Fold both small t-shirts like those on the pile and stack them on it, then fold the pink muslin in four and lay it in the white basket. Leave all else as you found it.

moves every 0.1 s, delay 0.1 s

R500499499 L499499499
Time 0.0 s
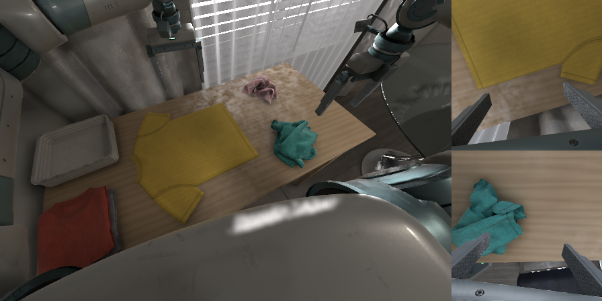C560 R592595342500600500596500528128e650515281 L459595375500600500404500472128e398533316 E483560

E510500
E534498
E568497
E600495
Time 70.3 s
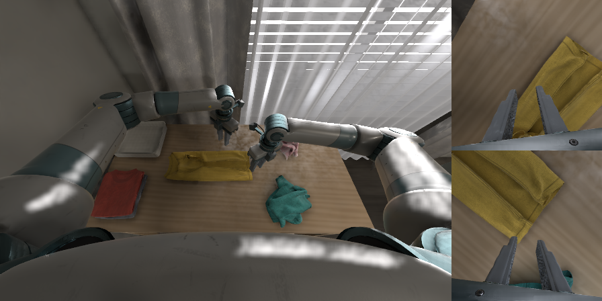C557 R532662325491600496587509548034e621596308 L497659361498600500572502430034e417584335 E500557

R497505494500511501500 L523506494502480502500
R496506494500511501500 L524507494502480502500
R496506494500511501500 L524508494501479503500
R495507495500511500500 L525509494501479503500
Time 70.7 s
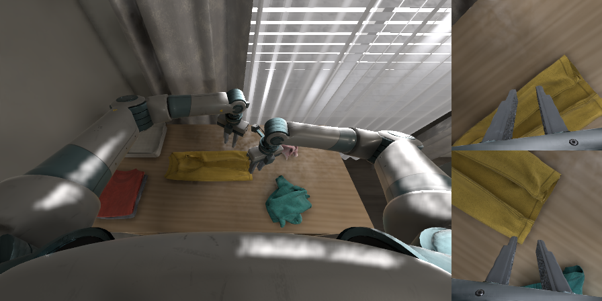C557 R531664323490599497593510535034e621598307 L505662359495600501587505451034e427587335 E500557

R495508495500512500500 L525510493501479502500
R495509495499512500500 L525511493502479502500
R494510496499511501500 L525512493502479502500
R494510497500511501500 L526512492502480502500
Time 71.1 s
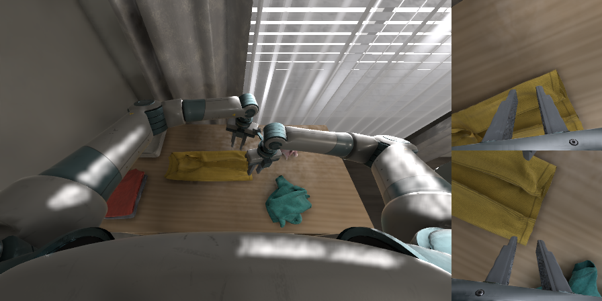C557 R530667321489599498597511520034e620602305 L515666357491600500597509478034e441592334 E500557

R493510498500511501500 L526512492502480502500
R494508499500509500500 L523511493501483502500
R495506499500507500500 L517509495501487501500
R497504499500504500500 L510504497501492501500
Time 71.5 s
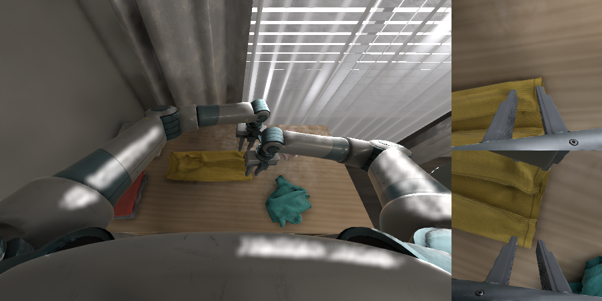C557 R528671321488599499599512508034e618605304 L524671354488599499599512501034e451595332 E500557

R498501499
hold
hold
hold
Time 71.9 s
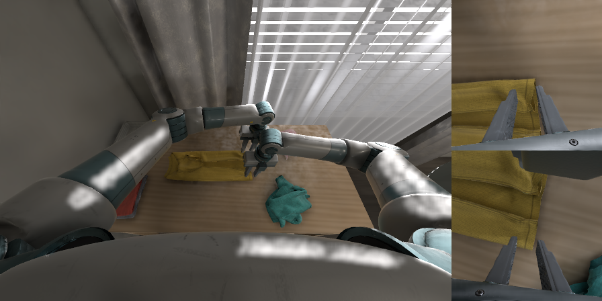C557 R527672321488599499599512505034e618606303 L526671354487599499599513506034e452595331 E500557

hold
L498499499
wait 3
R499502499 L499502499
R499506499 L500506499
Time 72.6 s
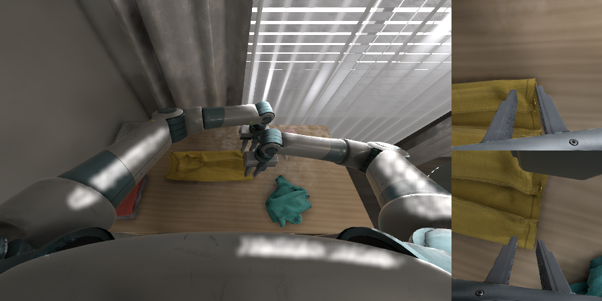C557 R527671321488599499599512505034e618606303 L525671354487599499599513506034e452595332 E500557

R498511499 L500511499500500499500
R497514499 L501514499
R497514499 L501513499
R498511499 L501510499
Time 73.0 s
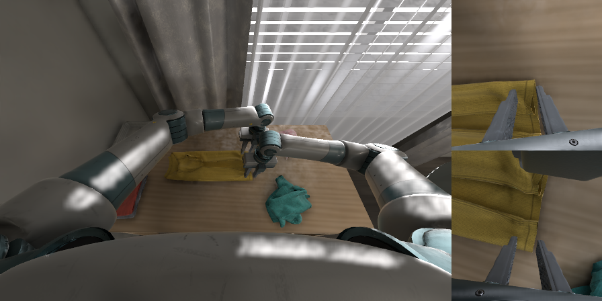C557 R527675321488599499599512505034e617608303 L525675354488599499599512505034e452597331 E500557

R499506499 L500506499
hold
hold
hold
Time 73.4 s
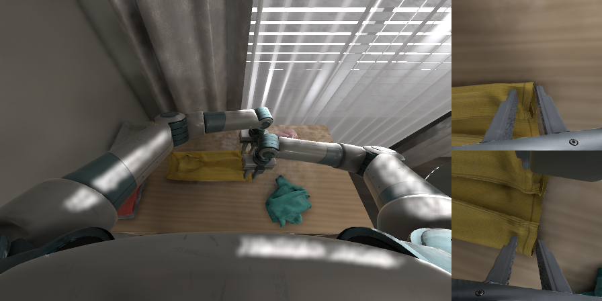C557 R527678321488599499599512506034e617609302 L526678354488599499599512506034e453598330 E500557

hold
hold
R498499499
hold
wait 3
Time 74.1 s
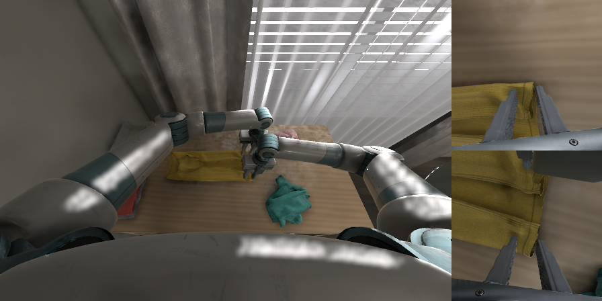C557 R526678321488599499599512505034e617609302 L526678354488599499599512505034e453598330 E500557

R499500499 L499500499
R499501499 L499501499
R499502499 L499502499
L499502499
L499502499
R499500499
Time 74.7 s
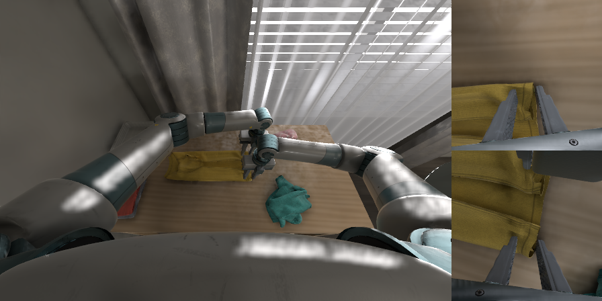C557 R526679321488599499599512505034e617609302 L526679354488599499599512506034e453599330 E500557

R499501499
R499501499501500500494 L499500499500500500494
R498501499 L498501499
R497501499500500500496 L497501499500500500496
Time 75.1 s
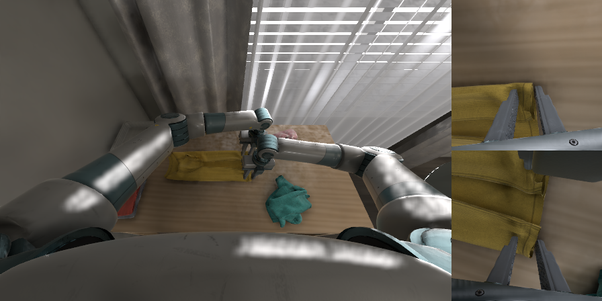C557 R526679321488599499599512506028e617610302 L526679354488599499599512506028e453599330 E500557

R496501499 L496500499
R496501499500500500495 L495501499500500500496
R495500499 L495501499
R496501499500500500496 L496501499500500499495
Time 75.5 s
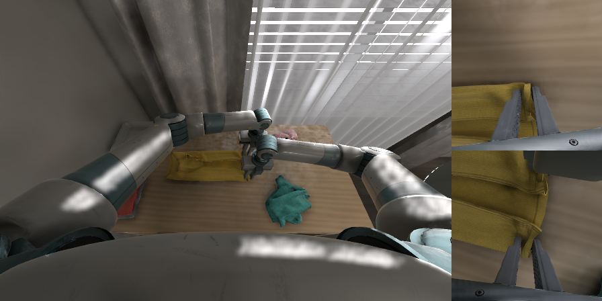C557 R525679321488599500599512506020e616610302 L525680354488599499599512506020e452599330 E500557

R496501499 L496501499
R496501499500500500495 L496501499500500500496
R496501499 L495501499
R496501499500500500495 L495502499500500500497
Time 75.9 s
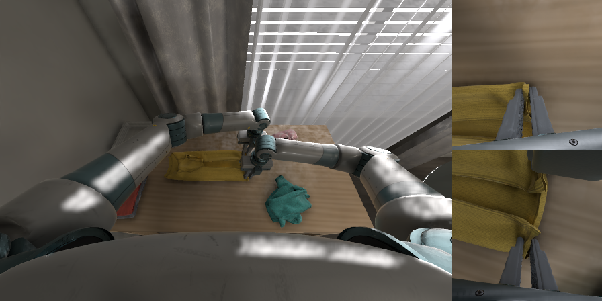C557 R524679321487599500599513506013e615611302 L524679354488599499599512505012e451599330 E500557

R496501499 L495502499
L495501499500500500495
R497501499 L496501499500500500495
L497502499
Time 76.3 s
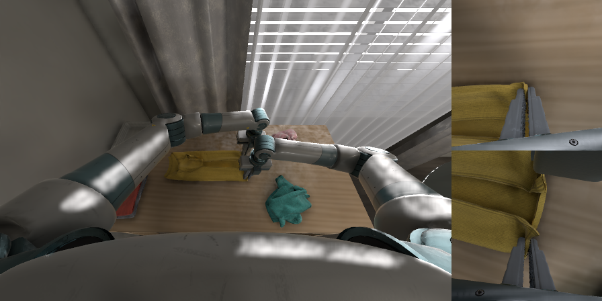C557 R523679321487599500599513506009e614611303 L523679354488599499599512505006e450599330 E500557

hold
hold
hold
R499502499
hold
R499501499
hold
hold
hold
R499502499
hold
R499501499
hold
hold
R499502499
hold
R499501499
hold
hold
R499502499
hold
hold
R499501499
hold
hold
hold
R499502499
hold
hold
R499501499
hold
hold
R499502499
hold
hold
R499501499
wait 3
R499502499
hold
hold
R499501499
hold
hold
R499502499
hold
hold
R499501499
hold
hold
R502496499500501498500 L500497499500501499500
R506491499500502497500 L505492499
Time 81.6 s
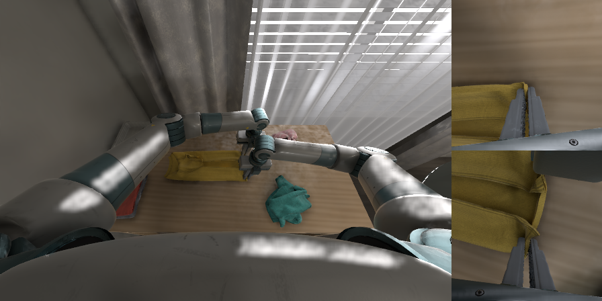C557 R523679321487599500599513506009e614611303 L523679354488599499599512505006e450599330 E500557

R514485499500502496500 L513485499500502497500
R521481499500502496500 L521481499500502497500
R528481499500502495500 L528480499500502496500
R531483499500502495500 L531482499500502495500
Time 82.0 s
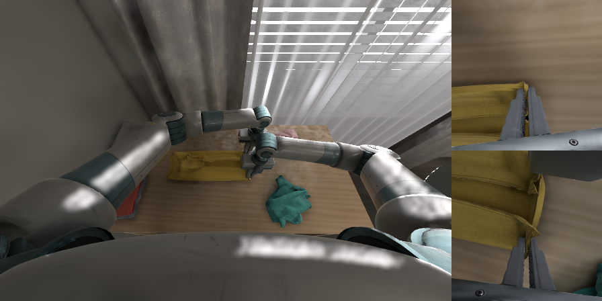C557 R527675320491600500600509503008e616609303 L527676354491600499600509503006e452598330 E500557

R532485498500502495500 L533485499500502495500
R532487498500502496500 L532487498501502495500
R533488498500502496500 L533488498501502496500
R532489498500502496500 L532489498501501496500
